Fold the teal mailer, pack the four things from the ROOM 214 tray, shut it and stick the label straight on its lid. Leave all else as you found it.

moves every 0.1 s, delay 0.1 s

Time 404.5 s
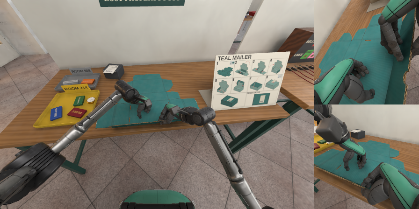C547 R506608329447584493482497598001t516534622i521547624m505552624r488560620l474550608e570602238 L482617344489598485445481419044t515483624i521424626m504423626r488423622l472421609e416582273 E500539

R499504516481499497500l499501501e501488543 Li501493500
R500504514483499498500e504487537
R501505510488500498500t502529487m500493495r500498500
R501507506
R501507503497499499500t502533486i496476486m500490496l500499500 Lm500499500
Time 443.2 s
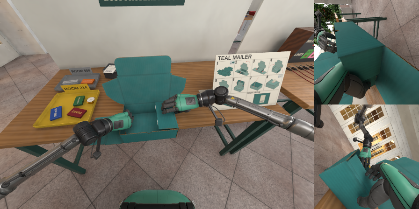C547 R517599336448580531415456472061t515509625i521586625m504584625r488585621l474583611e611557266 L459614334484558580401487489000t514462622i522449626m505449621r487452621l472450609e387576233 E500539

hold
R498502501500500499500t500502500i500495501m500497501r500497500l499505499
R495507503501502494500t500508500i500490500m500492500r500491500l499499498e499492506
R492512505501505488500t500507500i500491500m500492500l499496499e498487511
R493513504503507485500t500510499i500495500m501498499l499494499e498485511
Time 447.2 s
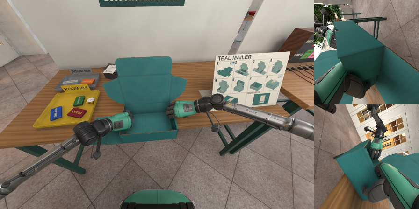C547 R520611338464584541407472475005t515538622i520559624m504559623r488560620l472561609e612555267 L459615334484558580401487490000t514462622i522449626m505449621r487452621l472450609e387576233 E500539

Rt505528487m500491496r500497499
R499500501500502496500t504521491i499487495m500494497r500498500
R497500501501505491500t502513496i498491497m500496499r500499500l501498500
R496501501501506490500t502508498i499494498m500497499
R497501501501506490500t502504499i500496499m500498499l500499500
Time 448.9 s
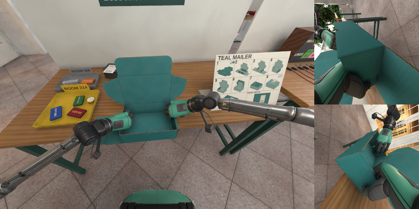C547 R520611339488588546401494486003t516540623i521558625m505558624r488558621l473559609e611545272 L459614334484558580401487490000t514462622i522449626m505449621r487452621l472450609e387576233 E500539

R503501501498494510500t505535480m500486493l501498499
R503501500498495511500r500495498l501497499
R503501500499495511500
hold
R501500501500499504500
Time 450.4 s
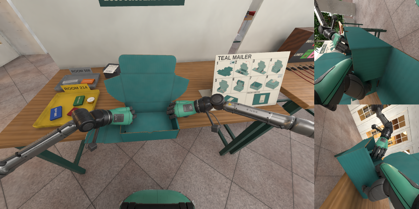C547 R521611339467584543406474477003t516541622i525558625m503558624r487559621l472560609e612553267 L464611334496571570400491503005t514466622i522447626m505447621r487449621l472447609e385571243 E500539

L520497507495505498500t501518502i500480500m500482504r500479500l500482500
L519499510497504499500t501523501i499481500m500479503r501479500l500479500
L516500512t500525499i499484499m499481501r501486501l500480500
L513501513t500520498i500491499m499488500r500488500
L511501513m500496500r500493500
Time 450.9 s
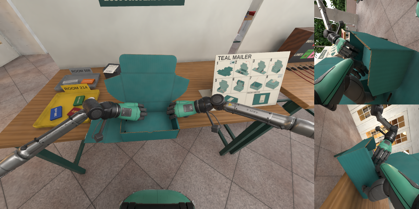C547 R521611339466584543406474477003t516541622i525558625m503558624r487559621l472560609e612553267 L474609337503577564401494512059t517494624i521420626m504420625r487422622l472420610e391575252 E500539

L509501513t500504499i500499500
L507502512t499499500
L506502510t498495501
L505501507t496492501
L502500503499500499500t495492501
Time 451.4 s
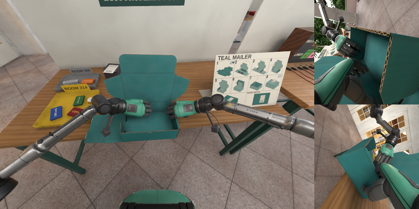C547 R521611339466584543406474477003t516541622i525558625m503558624r487559621l472560609e612553267 L479609342503577564401494512073t519504623i521416625m504415625r487416622l472414609e396578257 E500539

L496498492500500497500t494492501
L490494481500500494500t495493500
L485486479498498491500t497494500
L482479484497497488500
L484477491496497488500t500499501
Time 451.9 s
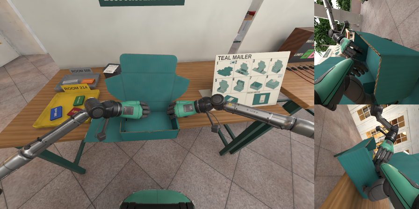C547 R521611339466584543406474477003t516541622i525558625m503558624r487558621l472560609e612553267 L476606336508577564401502511062t513493624i521416625m504415625r487416622l472414609e391575251 E500539

L487477497496497490500t502501501
L489477499496497491500
L489479499495498491500
L488487499491498492500
L487495499486498492500t501498500
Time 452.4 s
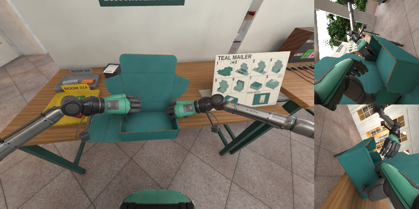C547 R521611339466584543406474477003t516541622i525558625m503558624r487558621l472560609e612553267 L470593332520578559402522504062t514493625i521416625m504416625r487416622l472414609e382567244 E500539

L487500498483498492500
L487501498482498493500
L487501498482498493500t500499500
L487500498482498493500
L487501497482498493500
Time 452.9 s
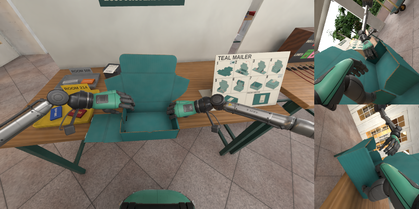C547 R521611339466584543406474477003t516541622i525558625m503558624r487558621l472560609e612553267 L463592329530589536406534493060t515491625i521416625m504416625r487416622l472414609e381564244 E500539

L486501497483497493500
L486502496483496492500
L484502495484496492500
L483504491485494491500
L482506488487492490500
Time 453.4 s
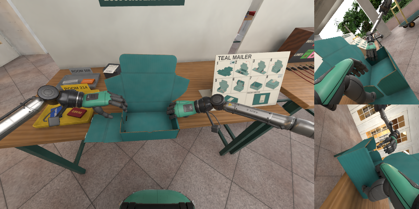C547 R521611339466584543406474477003t516541622i525558625m503558624r487558621l472560609e612553267 L456592325541591510413542476060t515491625i521416625m504416625r487416622l472414609e380563242 E500539

L482507485491490490500e489484471
L483507483496488491500e492487465
L485508481500487492500e501503455
L485510480504485493500
L485510479507484494500
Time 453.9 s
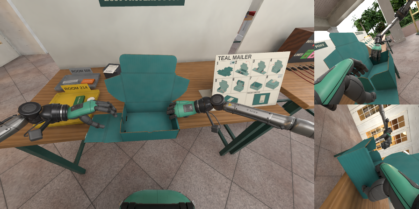C547 R521611339466584543406474477003t516541622i525558625m503558624r487558621l472560609e612553267 L448594316555583509428553455060t515491625i521416625m504416625r487416622l472414609e377560226 E500539

L486510479509485495500
L488510480509485496500
L488510480509485496500e537515448
L489510480509485496500
L489512480509485496500
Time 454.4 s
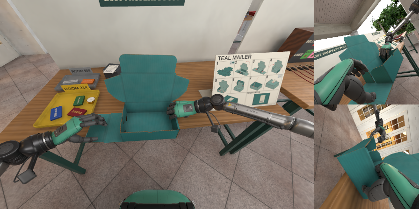C547 R521611339466584543406474477003t516541622i525558625m503558624r487558621l472560609e612553267 L441599306556574538448567446060t515491625i521416625m504416625r487416622l472414609e392571196 E500539

L490513480509485496500
L490514480510485496500
L490516479510485496500e557507474
L490519479510486495500e554504480
L490522479510486495500e554506489
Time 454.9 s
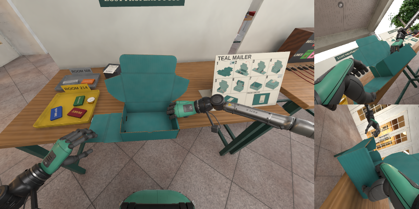C547 R521611339466584543406474477003t516541622i525558625m503558624r487558621l472560609e612553267 L434604295547560565469580448060t515491625i521416625m504416625r487416622l472414609e421577176 E500539

L491523479511486496500e553507496
L494518485508490497500
L498508495503496499500
hold
hold
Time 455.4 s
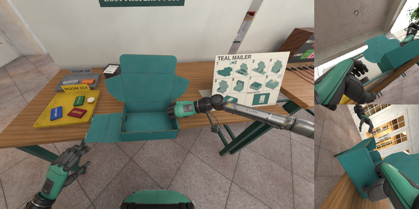C547 R521611339466584543406474477003t516541622i525558625m503558624r487558621l472560609e612553268 L430613287536546581484589457060t515491625i521416625m504416625r487416622l472414609e442579173 E500539

L500501502
hold
L497507503502500499500
L489526506508499497500
L481544510514498496500
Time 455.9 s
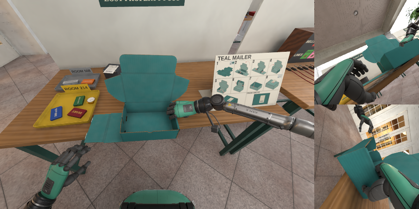C547 R521611339466584543406474477003t516541622i525558625m503558624r487558621l472560609e612553268 L430613287536545581484589457060t515491625i521416625m504416625r487416622l472414609e442580174 E500539

L479552514516497495500e491539550
L484548520514498496500
L496536532509499497500
L505516540503501499500
L503483534496506502500
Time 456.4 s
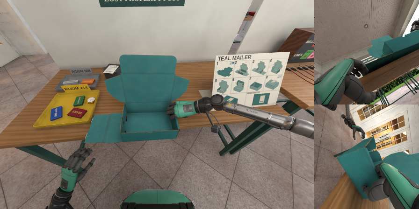C547 R521611339466584543406474477003t516541622i525558625m503558624r487558621l472560609e613553268 L423635296536521591492598480060t515491625i521416625m504416625r487416622l472414609e439598199 E500539

L496459522492511504500e477491485
L494453511490514505500e467486478
L496458508490515505500e462484484
L499464509490515506500e461484492
L502467510491515506500e459484499
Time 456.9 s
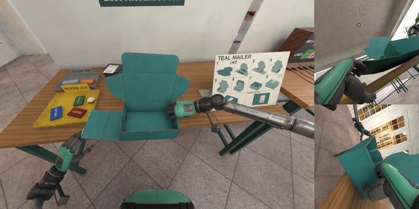C547 R521611339466584543406474477003t516541622i525558625m503558624r487558621l472560609e612553267 L423619307551534579482594472060t515491625i521416625m504416625r487416622l472414609e426594197 E500539

L504469511492516507500m499500500
L506469512492517507500
L507470514493517507500
L511471515494517507500m500499500
L518470517497517506500e467485529
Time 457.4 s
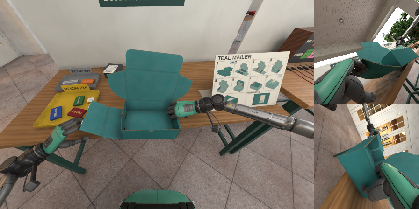C547 R521611339466583543406473477003t516540622i525558625m503558624r487558621l472559609e612553267 L425603311565552556461586467060t515491625i521416625m503416625r487416622l472414609e404586201 E500539

L525471518501518504500e473489534
L530474519504518503500i500498500
L534480519506517502500
L537485519508515502500
L539490518509514503500
